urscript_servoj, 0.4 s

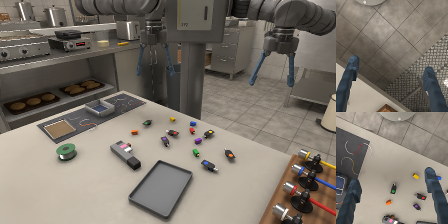R joints 92 39 -91 112 -123 109 -142, 472 -136 175, 0 0 -100, -1 100 0, 124. L joints 66 59 -62 112 126 -126 95, 476 308 154, 0 0 -100, -1 100 0, 124. Camera 1241 33 415, -87 -13 -47, -15 99 -1
servoj([1.6080, 0.6734, -1.5926, 1.9498, -2.1526, 1.8978, -2.4799]) # right
rq_move(0) # right
servoj([1.1592, 1.0236, -1.0869, 1.9634, 2.2018, -2.2043, 1.6588]) # left
rq_move(0) # left

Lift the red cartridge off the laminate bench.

servoj([1.5714, 0.6371, -1.5794, 1.8870, -2.1546, 1.8729, -2.4324]) # right
rq_move(82) # right
servoj([1.1199, 1.0130, -1.0356, 1.9351, 2.1628, -2.0895, 1.6787]) # left
rq_move(82) # left
